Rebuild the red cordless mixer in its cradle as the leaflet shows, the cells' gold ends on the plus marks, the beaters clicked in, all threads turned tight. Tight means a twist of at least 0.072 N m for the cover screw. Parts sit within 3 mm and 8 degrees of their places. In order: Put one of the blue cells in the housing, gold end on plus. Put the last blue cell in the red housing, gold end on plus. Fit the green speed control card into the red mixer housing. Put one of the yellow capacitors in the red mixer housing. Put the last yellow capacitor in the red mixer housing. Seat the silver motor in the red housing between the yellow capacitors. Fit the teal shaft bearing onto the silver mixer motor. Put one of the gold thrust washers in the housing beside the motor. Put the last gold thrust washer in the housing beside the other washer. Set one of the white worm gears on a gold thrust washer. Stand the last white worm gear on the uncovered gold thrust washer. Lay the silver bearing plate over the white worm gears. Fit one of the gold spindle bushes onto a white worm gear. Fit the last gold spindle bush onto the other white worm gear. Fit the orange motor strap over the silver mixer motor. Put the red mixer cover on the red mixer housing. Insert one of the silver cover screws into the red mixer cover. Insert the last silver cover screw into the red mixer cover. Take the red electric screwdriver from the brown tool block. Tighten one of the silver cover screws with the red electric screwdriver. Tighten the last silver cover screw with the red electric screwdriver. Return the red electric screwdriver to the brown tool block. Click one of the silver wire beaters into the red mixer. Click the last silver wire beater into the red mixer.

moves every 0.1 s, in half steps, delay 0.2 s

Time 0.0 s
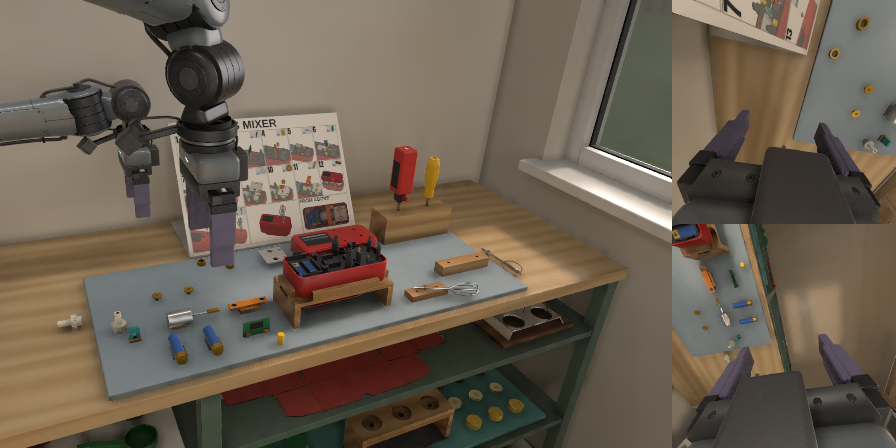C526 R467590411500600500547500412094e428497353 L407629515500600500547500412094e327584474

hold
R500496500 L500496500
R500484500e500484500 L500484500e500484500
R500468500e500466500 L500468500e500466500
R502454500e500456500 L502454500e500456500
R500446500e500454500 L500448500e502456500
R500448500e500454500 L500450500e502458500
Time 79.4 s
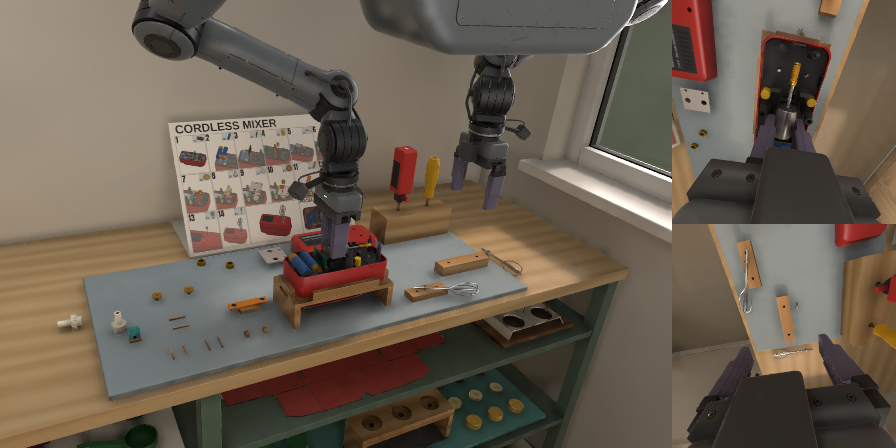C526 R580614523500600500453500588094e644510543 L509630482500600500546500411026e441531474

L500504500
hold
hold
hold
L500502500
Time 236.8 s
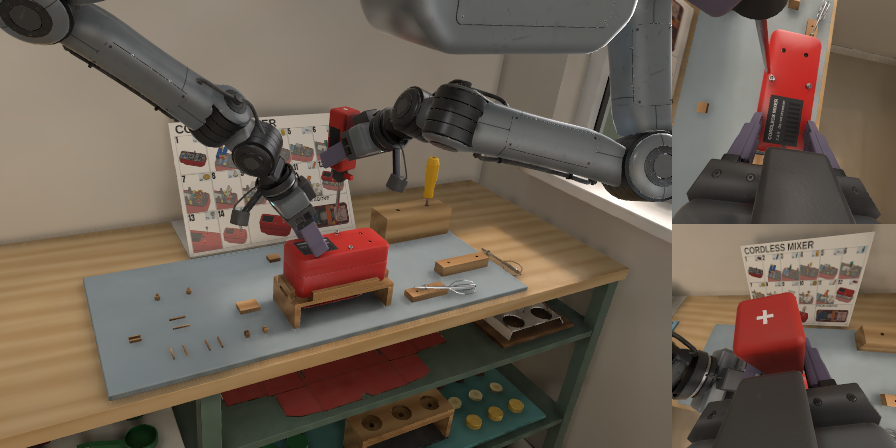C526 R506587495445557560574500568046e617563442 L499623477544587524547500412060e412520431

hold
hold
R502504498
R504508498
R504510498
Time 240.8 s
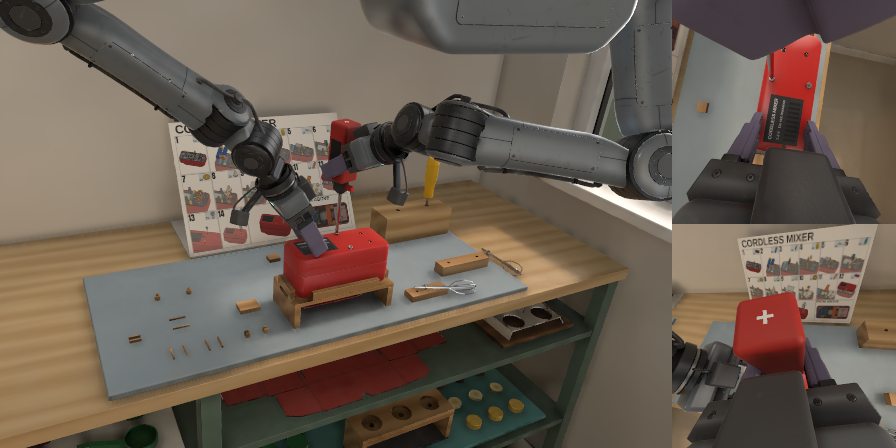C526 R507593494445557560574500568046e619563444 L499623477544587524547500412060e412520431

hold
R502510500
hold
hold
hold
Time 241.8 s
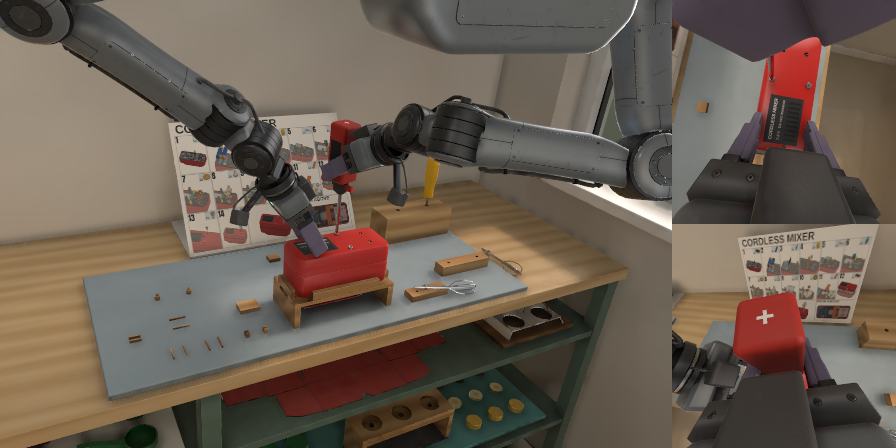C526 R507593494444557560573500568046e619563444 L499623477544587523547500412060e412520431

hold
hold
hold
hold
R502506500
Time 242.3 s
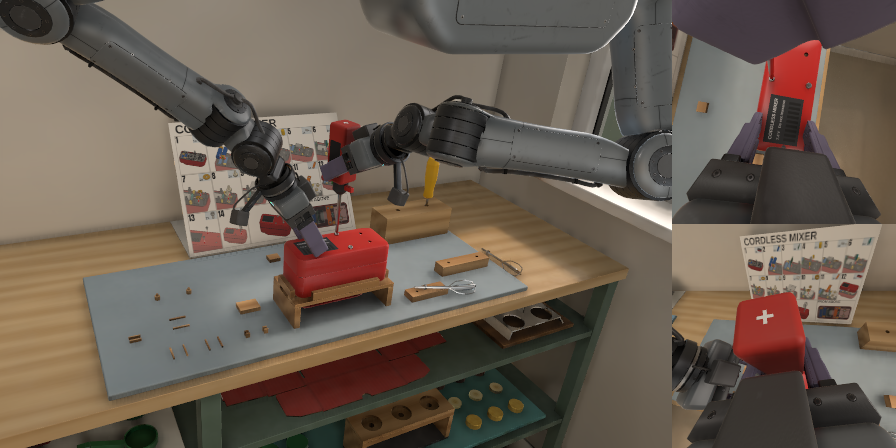C526 R507593494444557559572499569046e619564444 L499623477544587523547500412060e412520431

R502500500
R502496500
R502492500
R502486502
R502480502
R504474504
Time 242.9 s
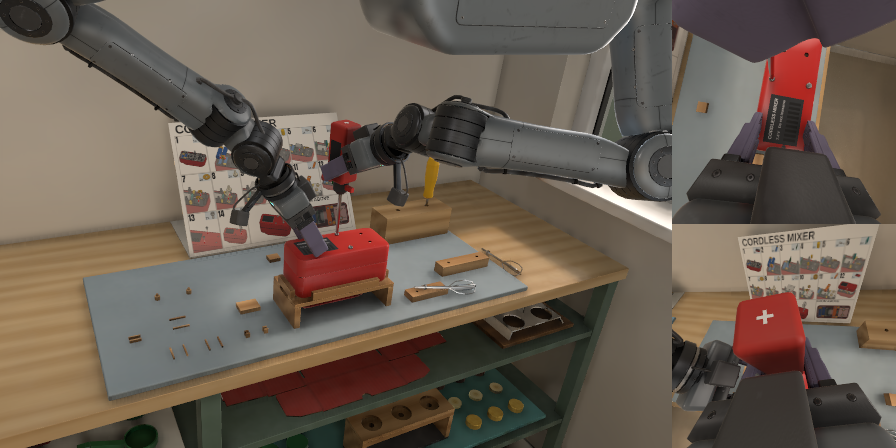C526 R507593494444557560573500568046e619564444 L499623477544587524547500412060e412520431

R507480509500502500500
R517482530500506500500
R529488553500508500500
R543494575500508500500
R551500592500510500500
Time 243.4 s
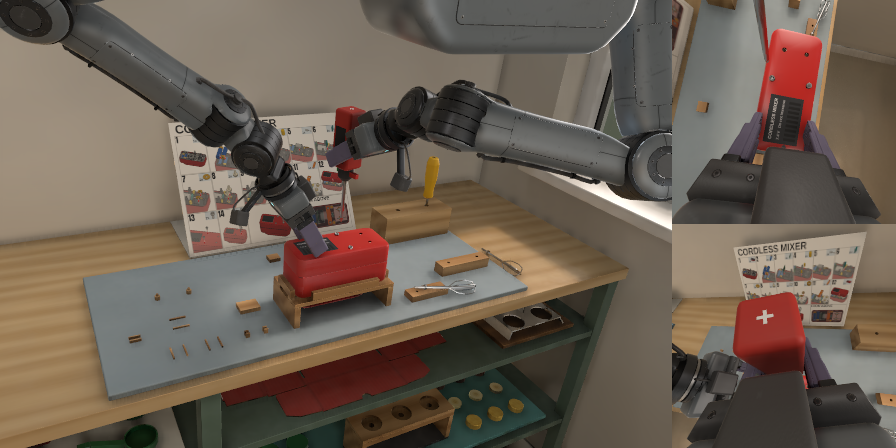C526 R511587501447558562576500565046e619564444 L499623477544587523547500412060e412520431

R555506598502510500500e538508562
R555510598502510500500
R555512598500510500500
R555516598500508500500
R555520598500508500500
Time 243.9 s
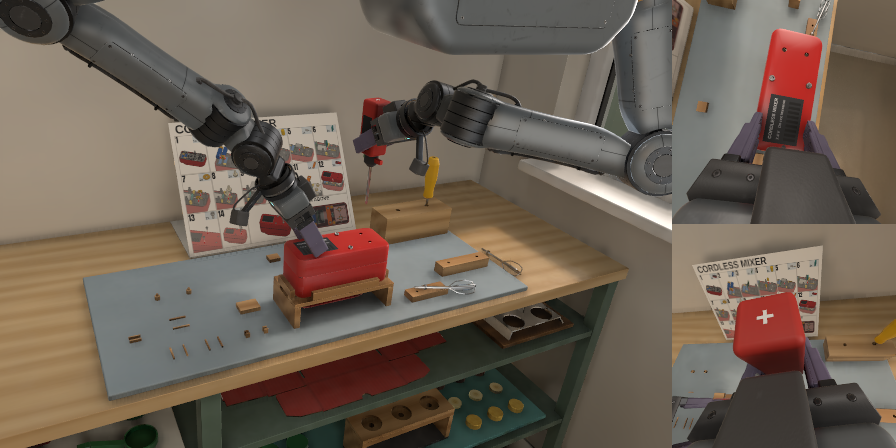C526 R525589527453557567582500558046e629565460 L499623477544587523547500412060e412520431

R555522596500510500500
R553528594500510500500
R551532590500508500500
R546536581500508500500
R540540566500508500500
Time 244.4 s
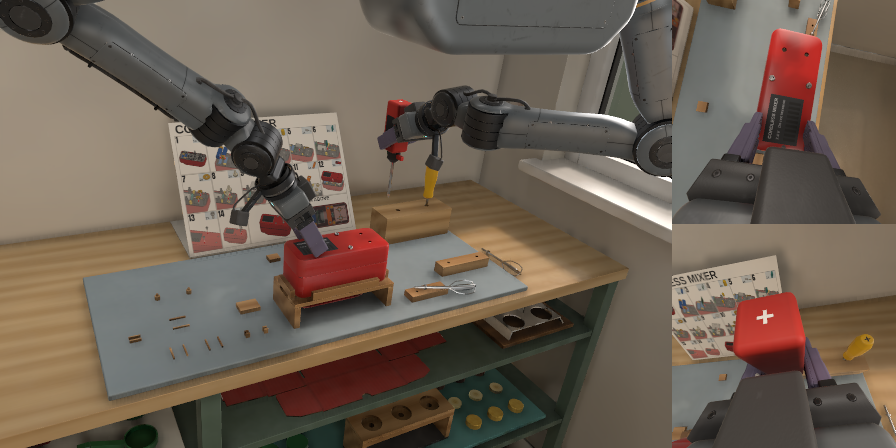C526 R540597553459558571586500551046e642561476 L499623477544587523547500412060e412520431

R528540545502506500500
R517538528502504500500
R509530511500504500500
R502520502
R500512500e499500506
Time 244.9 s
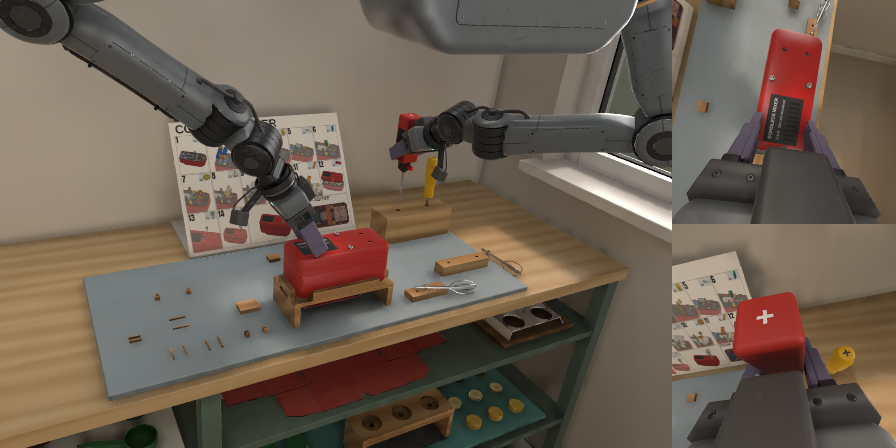C526 R546607565462557573589500546046e642560480 L499623477544587523547500412060e412520431

R502510500
R502506500
R500506498
R500506500
R500506500
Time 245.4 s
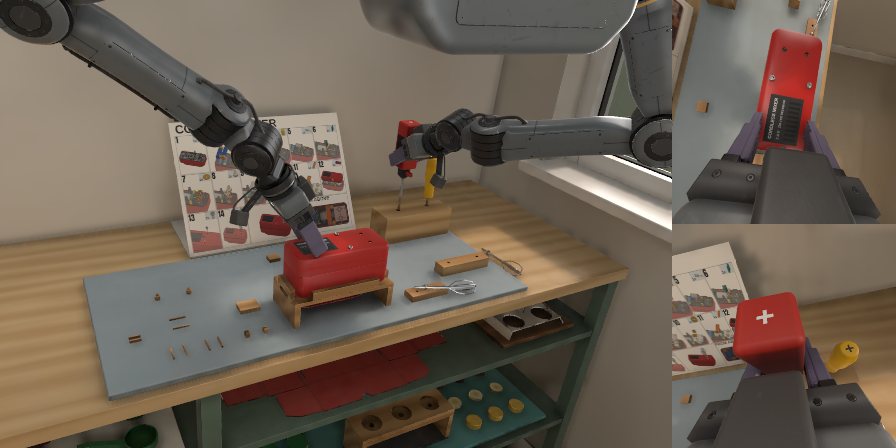C526 R546610565463557573589500545046e642560481 L499623477544587523547500412060e412520431

R500504500
hold
hold
hold
R502516500
R502534500
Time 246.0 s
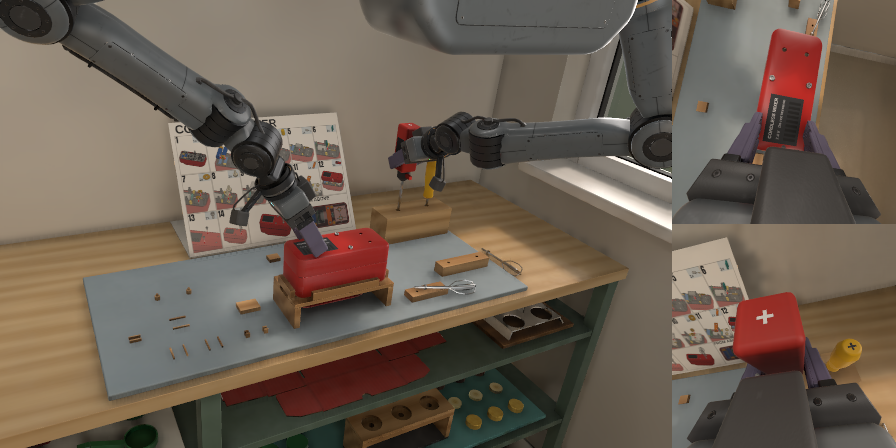C526 R546611565463557573589500545046e642560481 L499623477544587523547500412060e412520431

R502542498
R500534500
R502530500
R502526500
R502520500
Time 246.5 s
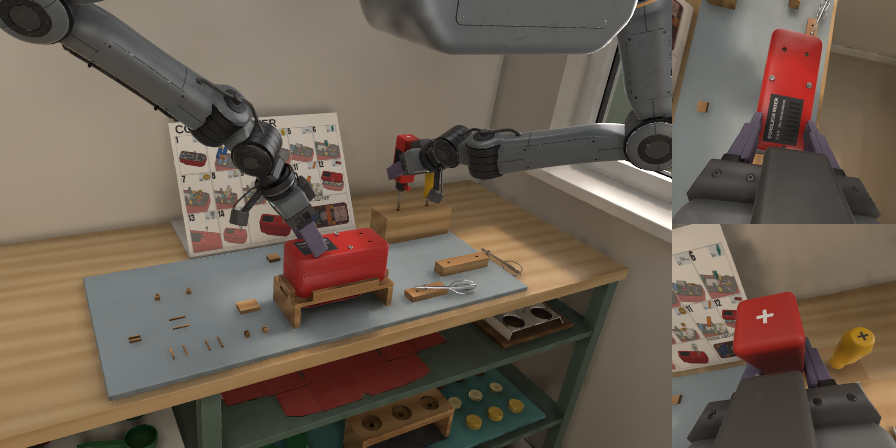C526 R546620565463557573589500545046e639562480 L499623477544587523547500412060e412520431

R502516500
R502510500
R502508500500500498516
hold
R502502500500500500500
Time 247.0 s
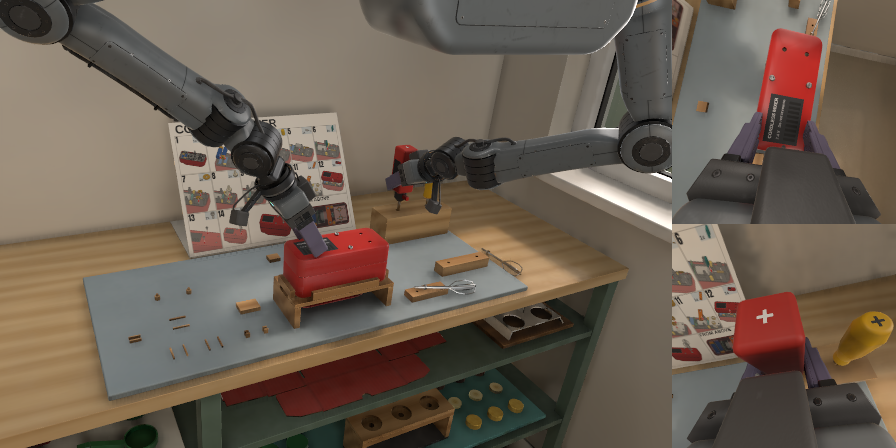C526 R546625565463557573589500545046e637563480 L499623477544587523547500412060e412520431

hold
R502500500
hold
R502500498
R507500487
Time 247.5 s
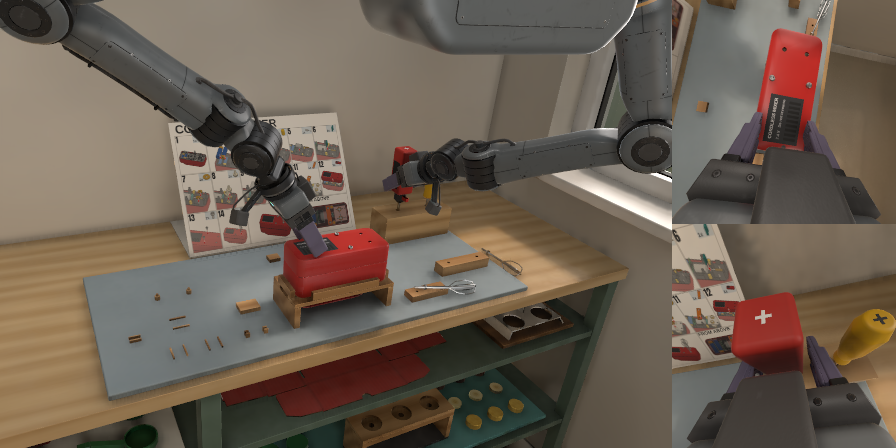C526 R546625565463557573589500545062e637563480 L499623477544587523547500412060e412520431

R515500473
R527500450
R537500431500496500484
R545504416496484498500e568458481
R549506412492472495500e586440503
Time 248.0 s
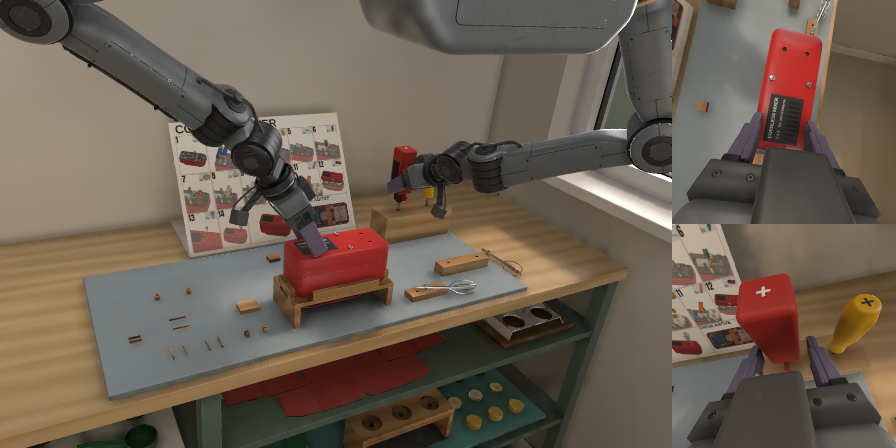C526 R550625556462557573589500546062e644559474 L499623477544587523547500412060e412520431

R550508419491460493500
R548512426489450491500
R548514440487442487500
R547518452487438485500
R548520463490434483500
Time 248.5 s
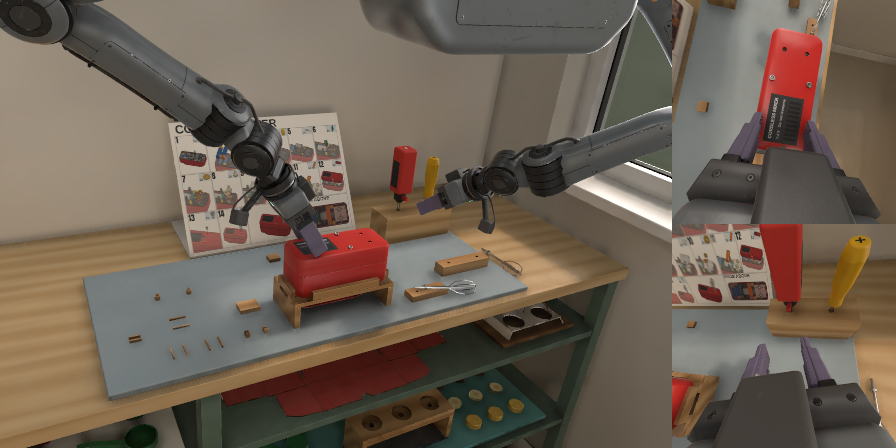C526 R563628534445566551568500574046e666540482 L499623477544587523547500412060e412520431

R549522471490432481500
R548522483492430479500
R547522491496430478500
R549520497498430478500
R548520503500428478500
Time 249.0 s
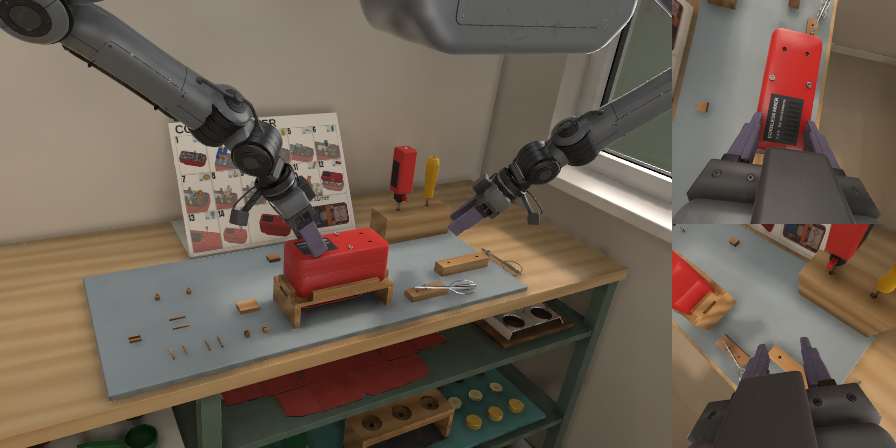C526 R576633526439579507511499599046e670526501 L499623477544587523547500412060e412520431

R545522511504428478500
R543522514508428479500
R542522520510428479500
R540522524514430481500
R539520528516430483500
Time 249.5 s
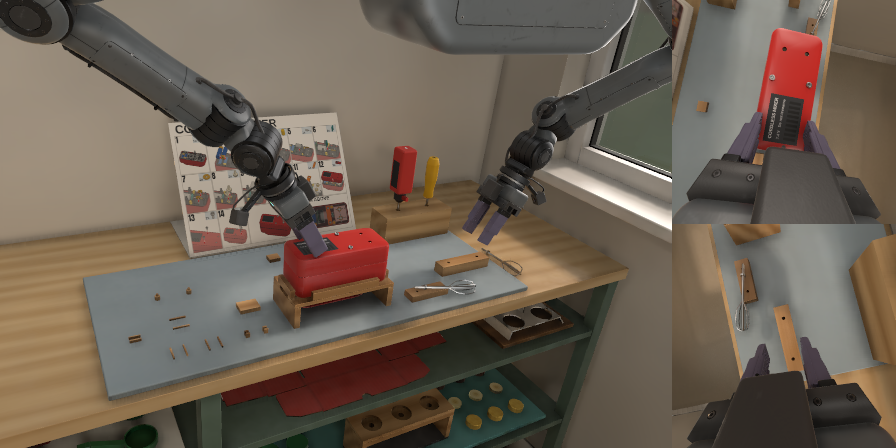C526 R589639527463590477447500585046e662529513 L499623477544587523547500412060e412520431

R539520530518428486500
R535520534519430488500
R533522535521430490500
R530520537521430494500
R528520537520432496500
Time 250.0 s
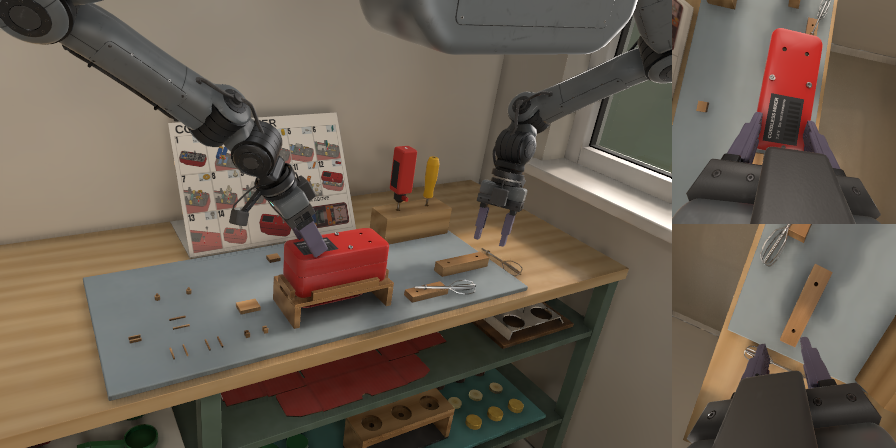C526 R599645534492597478406499533046e655532520 L499623477544587523547500412060e412520431

R525518535520436500500
R519516530518442502500
R514512521516452504500
R507508515512462503500
R505506509508474503500
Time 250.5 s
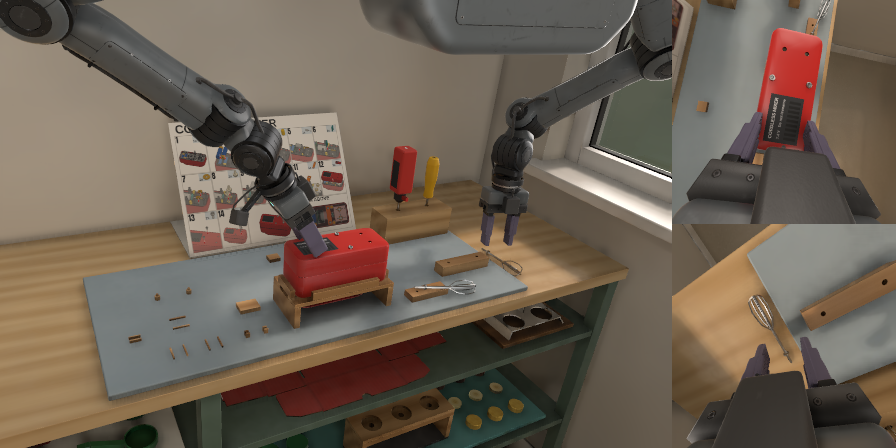C526 R606650543501600494404500474046e655531521 L499623477544587523547500412060e412520431

R501502506506486503500
R502500500504494500500
R500500500
hold
hold
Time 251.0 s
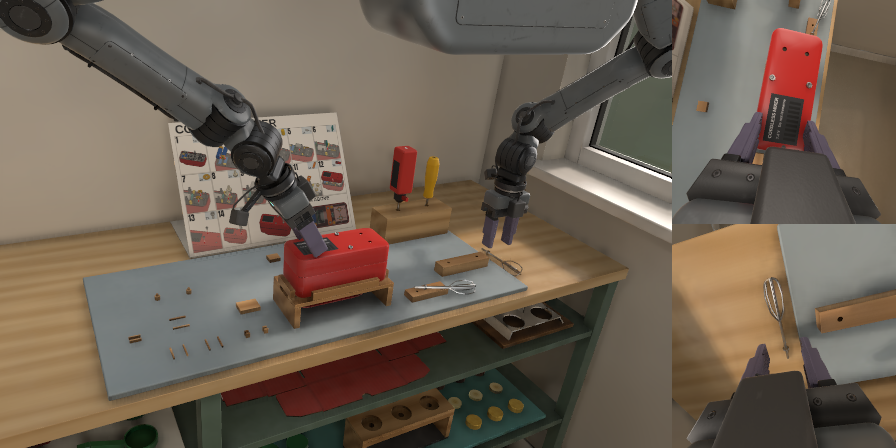C526 R606651545500600500410500457046e656530521 L499623477544587523547500412060e412520431

hold
R502500500500500500478
hold
hold
hold
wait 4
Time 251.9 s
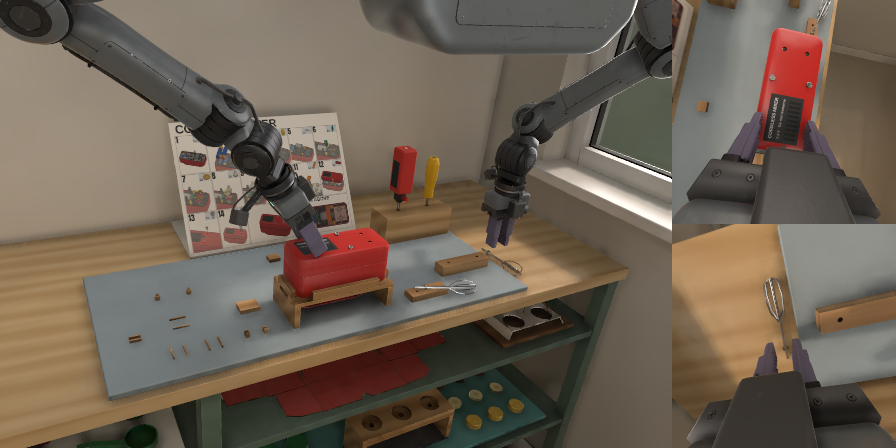C526 R606651545500600500410500457024e656530521 L499623477544587523547500412060e412520431

R502504500
R502512500
R502518500
R502520500500502500500
R502522498
R502524498500502500500
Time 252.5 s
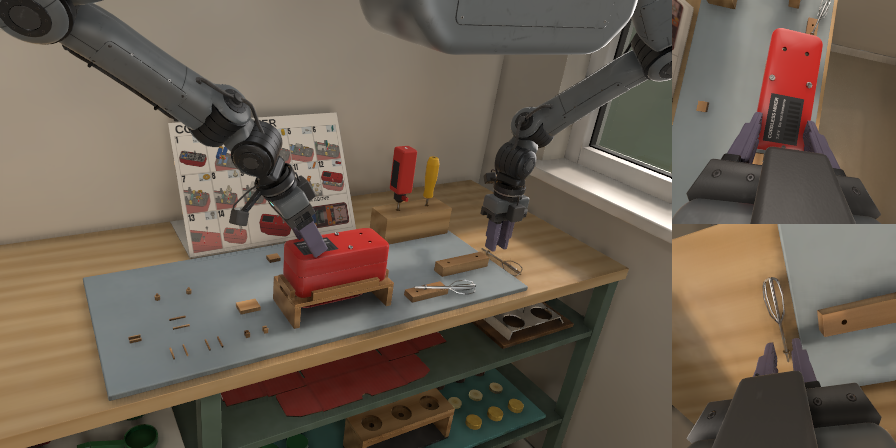C526 R606655545500600500409500458024e655532521 L499623477544587523547500412060e412520431

R502522500
R502520500
R502516500
R502510500
R502506502500500500476
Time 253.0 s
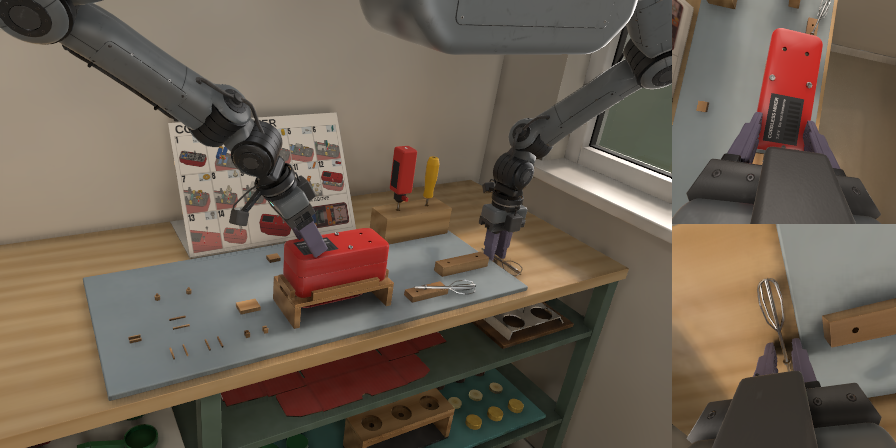C526 R606661545500600500409500459024e652535520 L499623477544587523547500412060e412520431

hold
hold
hold
hold
hold
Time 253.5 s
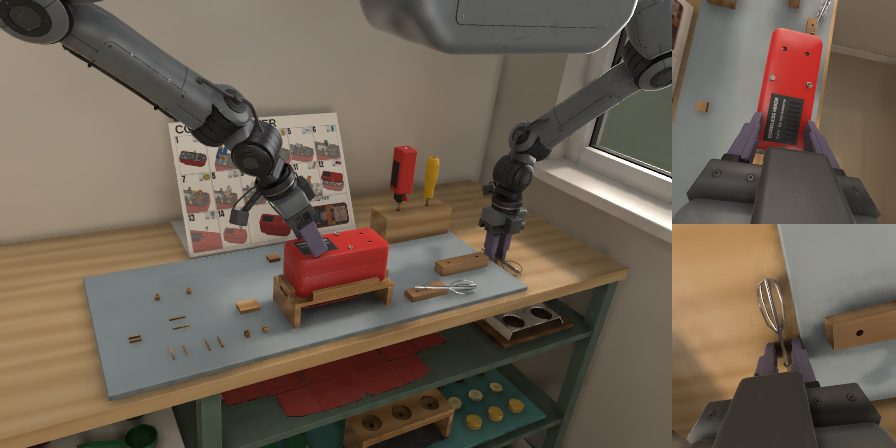C526 R606661545500600500409500459008e651536520 L499623477544587523547500412060e412520431

hold
hold
R502494498
R502480498498502500500
R498462498494508497500
R491448491488520495500
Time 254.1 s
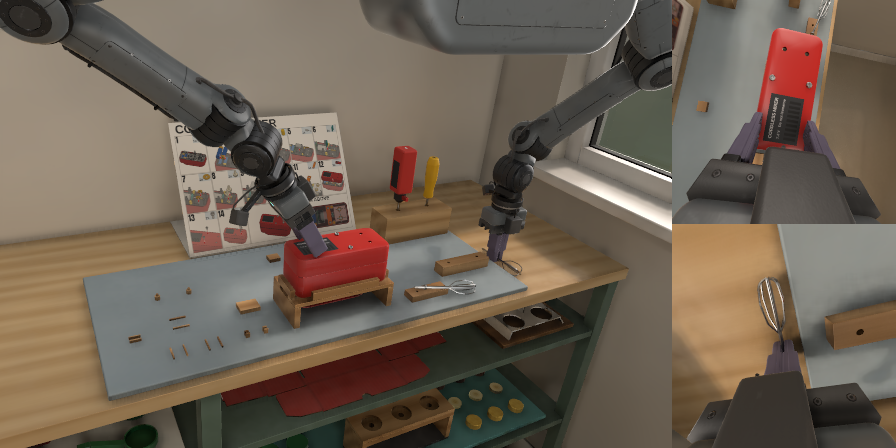C526 R607660544500600500409500459003e652535520 L499623477544587523547500412060e412520431

R478440480480532494500
R463436468473540493500
R452436461468546495500
R444440456468548497500
R438444454466548499500
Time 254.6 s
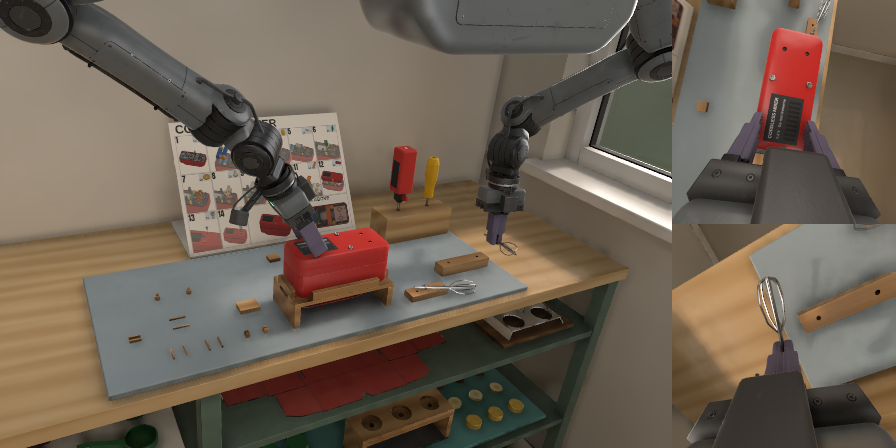C526 R600645539502599483401499485003e651533524 L499623477544587523547500412060e412520431

R434446451466548503500e480502516
R431450451467548505500e490494515
R430452453469548509500e500498502
R427456451469548513500
R426458452470548515500
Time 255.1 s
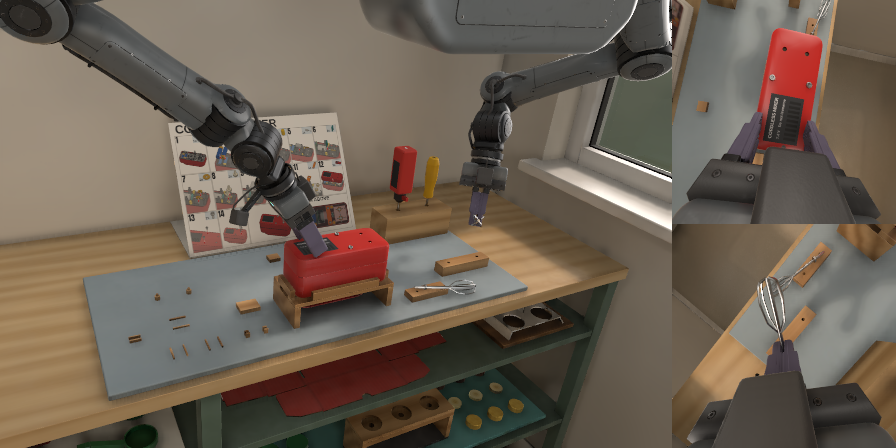C526 R582630527486589457405500530003e648533526 L499623477544587523547500412060e412520431

R424458454472548517500
R424460456474548520500
R422462456476550524500
R422464458477550526500
R422466460481550528500
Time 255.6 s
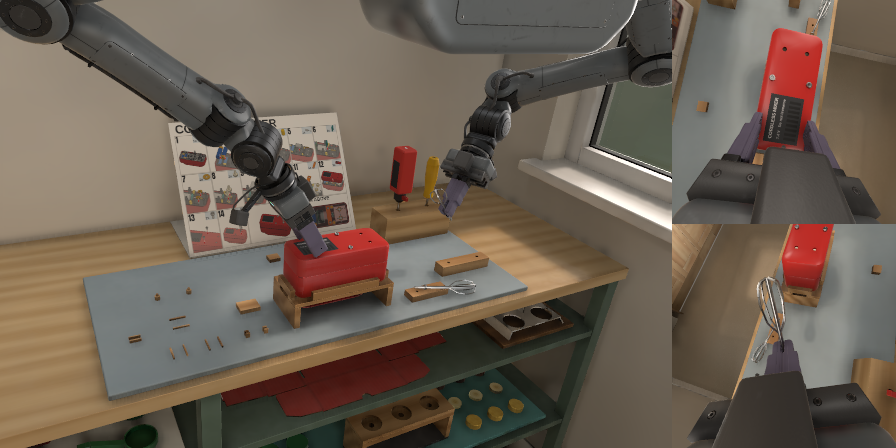C526 R561619514452572450428500569003e654535517 L499623477544587523547500412060e412520431

R421466462483552528500
R423468464485552531500
R425472466489552533500
R427476467492554535500e503544390
R431478469496554536500e488550374
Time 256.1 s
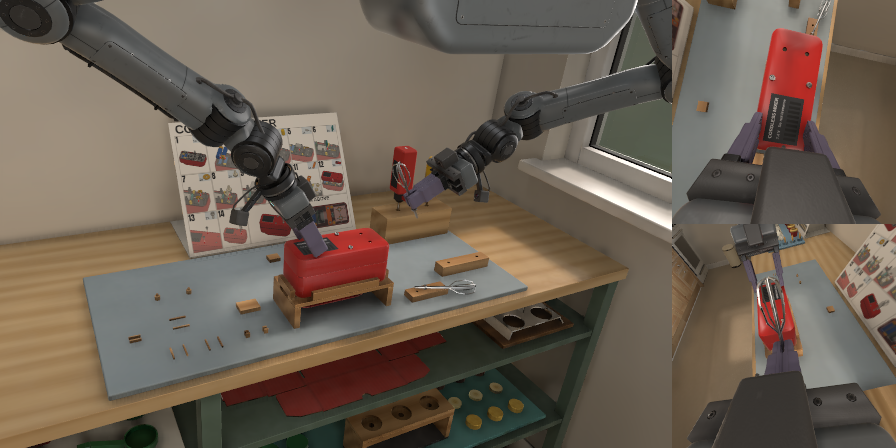C526 R540610503416546471467501594003e660541498 L499623477544587523547500412060e412520431

R438486474499554534500
R448496479503552530500
R459506484503546526500
R475514491504538522500
R488520495505526515500
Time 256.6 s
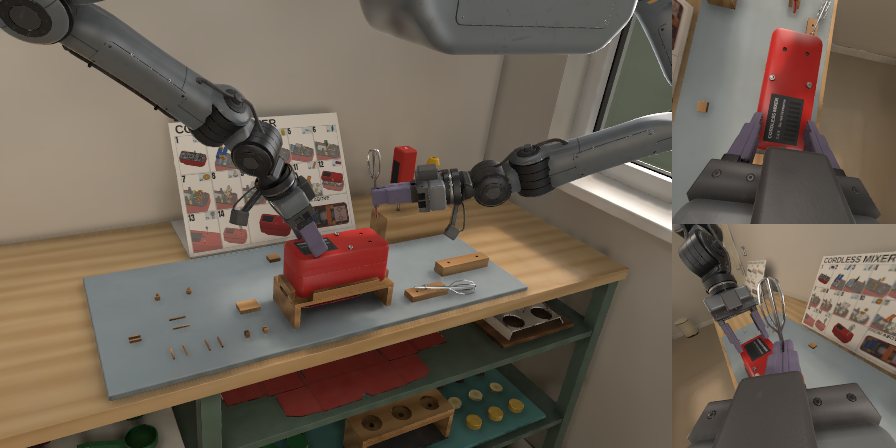C526 R523606496402517514515500599003e652553467 L499623477544587523547500412060e412520431

R496520498503512506500
R500516500
hold
R502502500
hold
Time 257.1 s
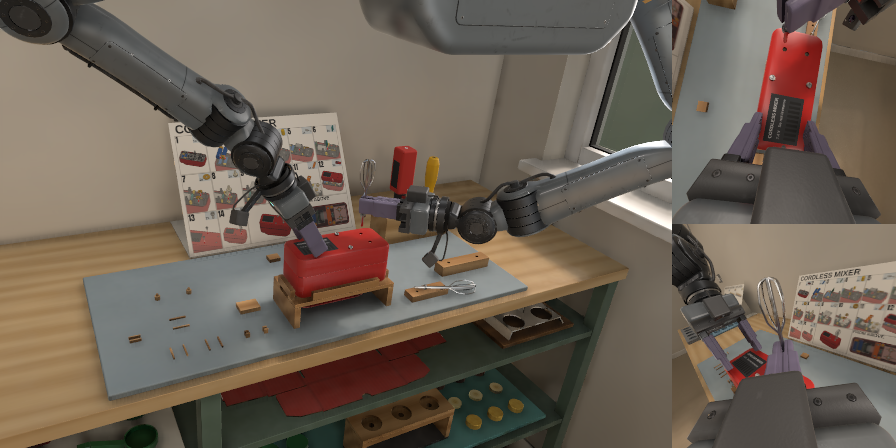C526 R520610495405507530530500595003e646557459 L499623477544587523547500412060e412520431

hold
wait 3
R502504500502500502500
R502506498502500504500
R500508498502500504500
R500508498502500504500
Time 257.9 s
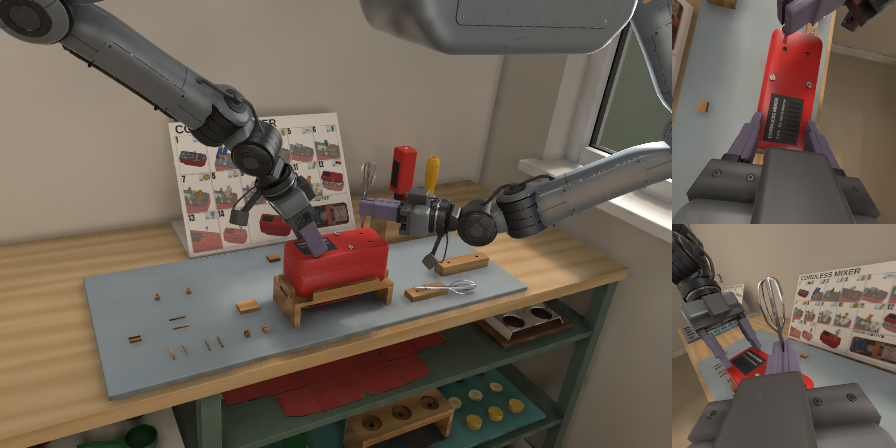C526 R520611495405505530530500595003e645557459 L499623477544587523547500412060e412520431

R500506500
R502506500
R502506500
R500506500
R500506500
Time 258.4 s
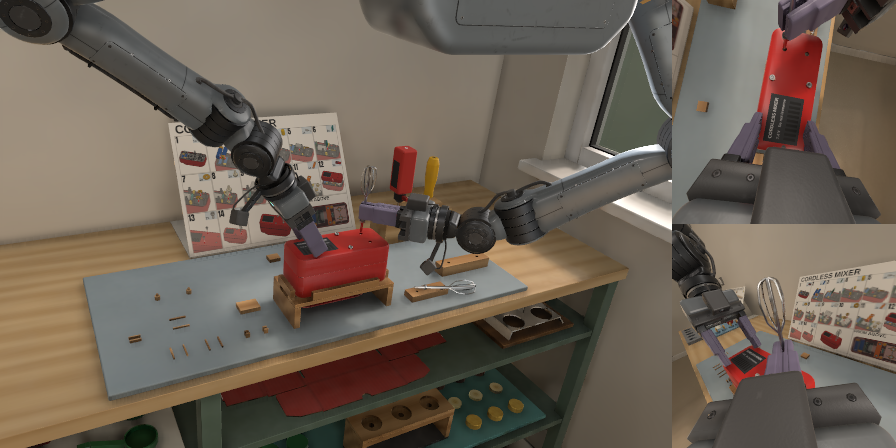C526 R520613495405503530530500595003e644558459 L499623477544587523547500412060e412520431

R502506500
R502506500
R500506500
hold
hold
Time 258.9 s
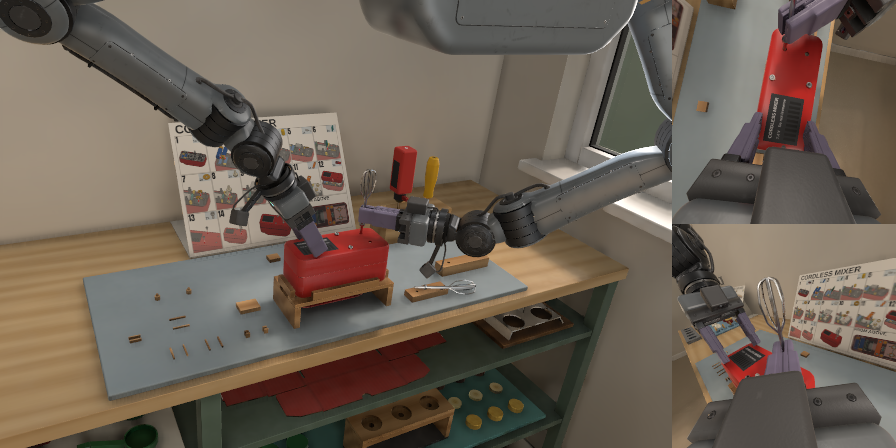C526 R520614495405503530530500595003e643558459 L499623477544587523547500412060e412520431

hold
R502504500
R502510500
R502512502
R500510500
R500510500
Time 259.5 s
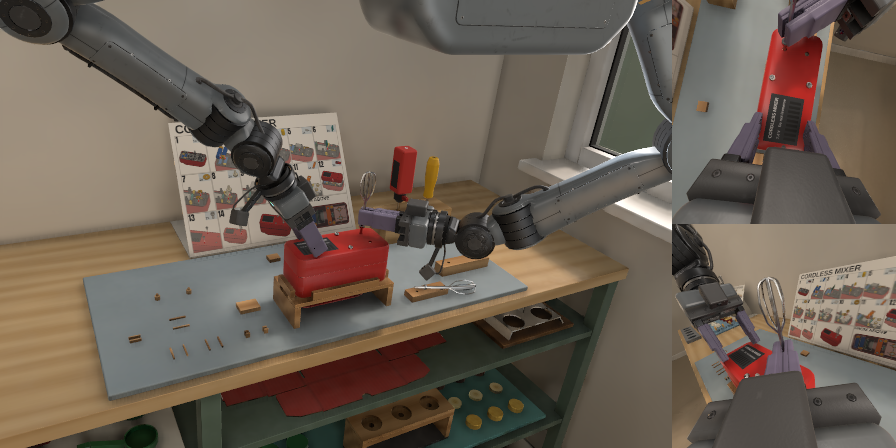C526 R520616495405503530530500595003e642559460 L499623477544587523547500412060e412520431

R502512500
R502510500
R500508500
R502510500
R502512500
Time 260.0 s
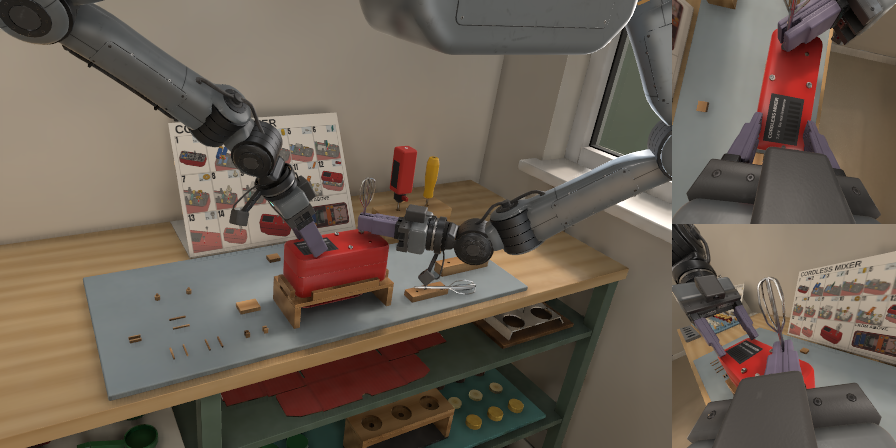C526 R520618495405503530530500595003e641560460 L499623477544587523547500412060e412520431

R502514500
R502518500
R500518500498500496500
R502516500
hold
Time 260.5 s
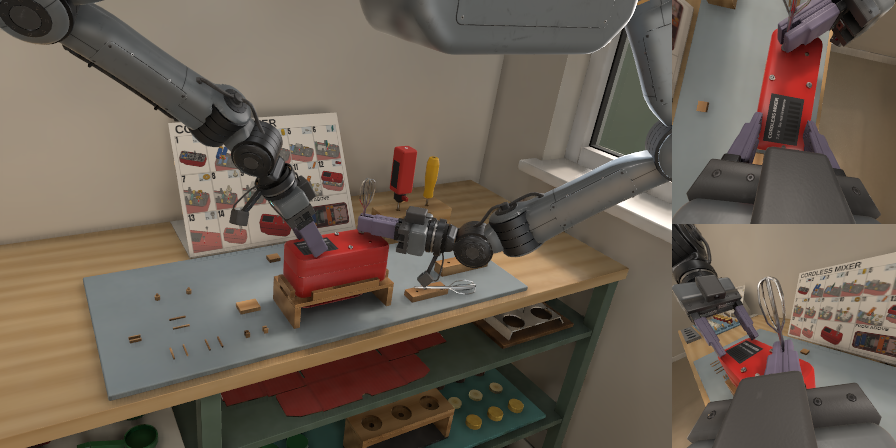C526 R520619495405501530530500595004e640560460 L499623477544587523547500412060e412520431

hold
R504510500
R504506500
R504502500
R502498500
R502496500
hold
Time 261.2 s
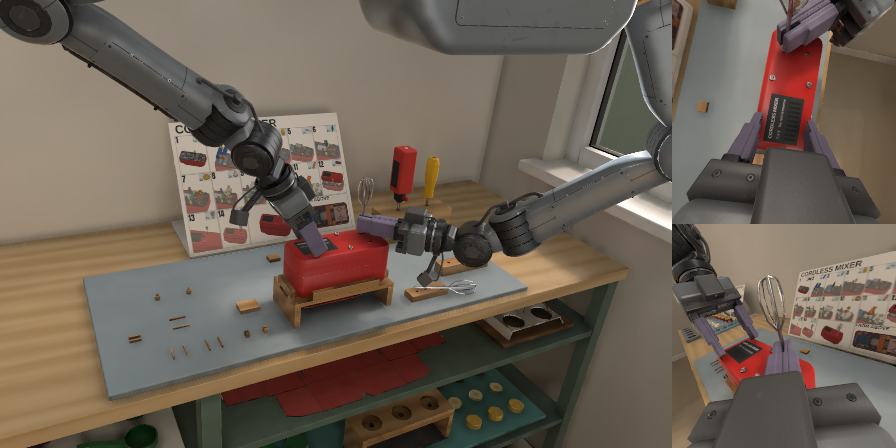C526 R520619495405503530530500596003e641560460 L499623477544587523547500412060e412520431

hold
R502498500
hold
R502500500
R502500500500500500514
hold
R502500500
hold
R504502498
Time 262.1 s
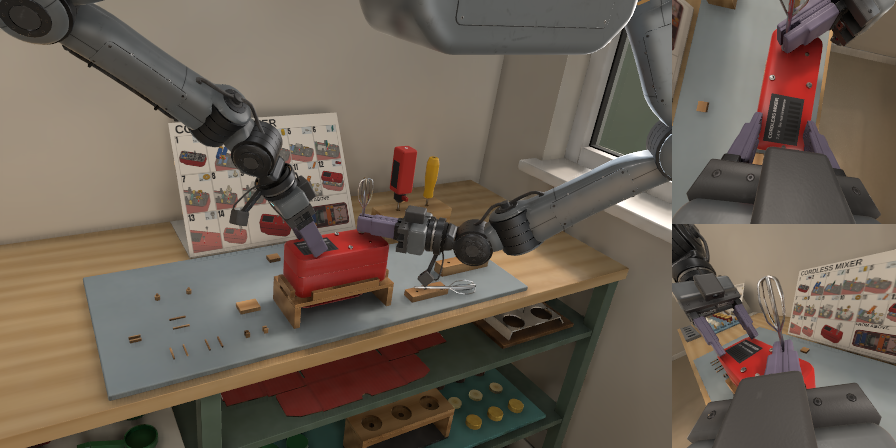C526 R520618495405503530530500596013e641560460 L499623477544587523547500412060e412520431

R517502496
R529500493500498498500
R540502486499488494500
R544502480497476490529
R546500478498458484500
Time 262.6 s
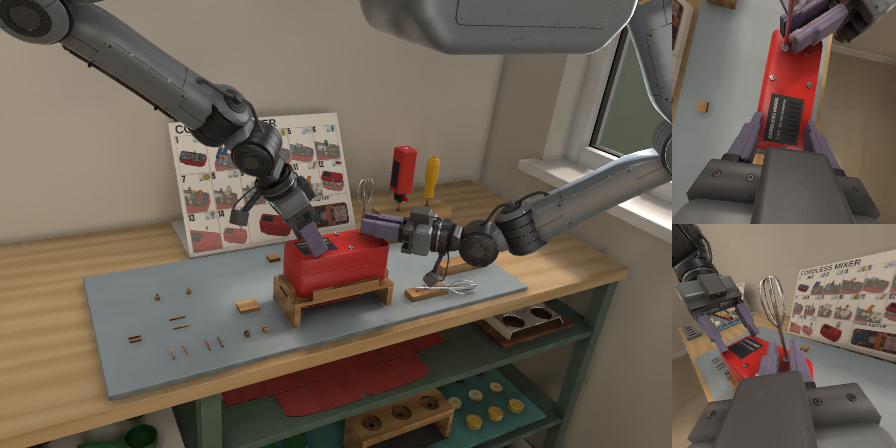C526 R524618493404504528528500596017e646557461 L499623477544587523547500412060e412520431

R547500476498442476500
R546500480501434472500
R544500480505432470500
R542500484509430471500
R542500486513428471500
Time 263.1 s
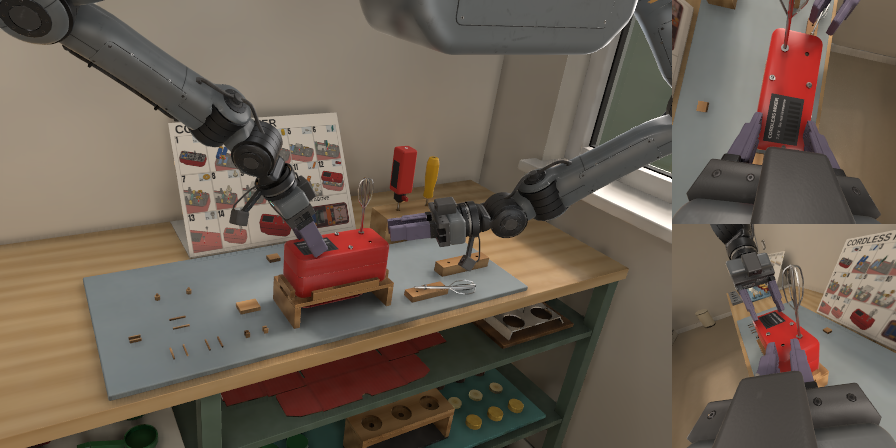C526 R537619487405525482481500598034e658547489 L499623477544587523547500412060e412520431

R539498490517426472500
R539500494519426474500
R536500498522426478500
R536502500526426480500
R536502504530424485500e412500578
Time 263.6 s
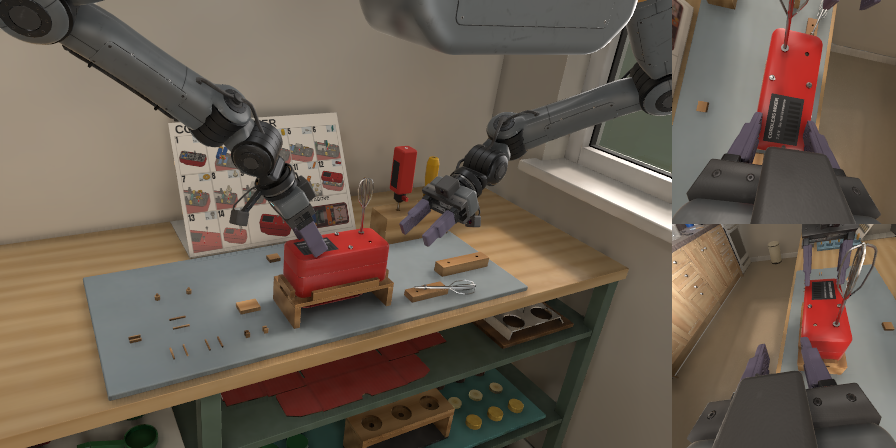C526 R548619484444552435424500565046e646545515 L499623477544587523547500412060e412520431

R533502509531424489500e403482587
R529504513531426493500e399464590
R527506515532426497500e393454586
R524508516534424503500e392446578
R522508518531426507500e391440566
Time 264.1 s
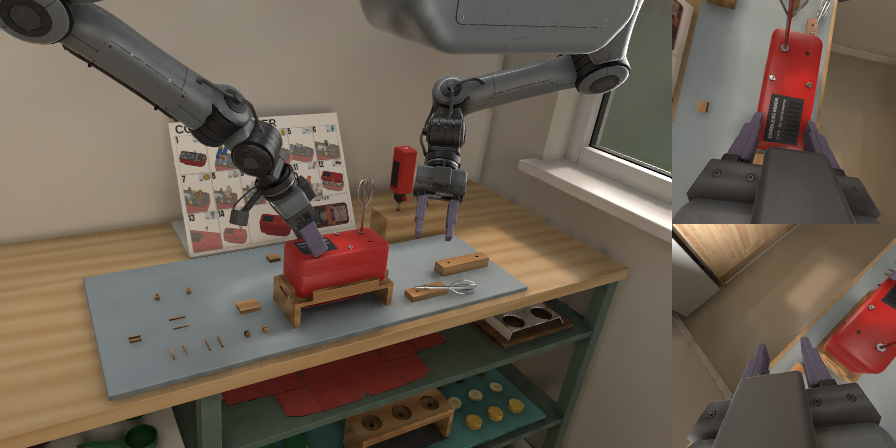C526 R556620486499575434400499501046e622538537 L499623477544587523547500412060e412520431

R520510518531428509500e392438552
R518512520529428515500e408454531
R514516519526428519500
R510518517522428520500
R506522517520428524500
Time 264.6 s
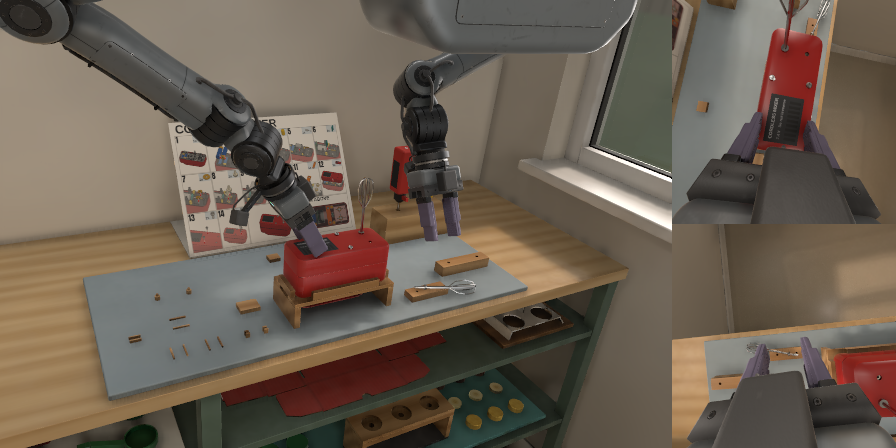C526 R562623491525592469423499436046e597526549 L499623477544587523547500412060e412520431

R504528517515430528500
R503534512511432529500e524510496
R499540510507434529500e543512496
R499548506503440526500e561516490
R499550506502448524500e576520485
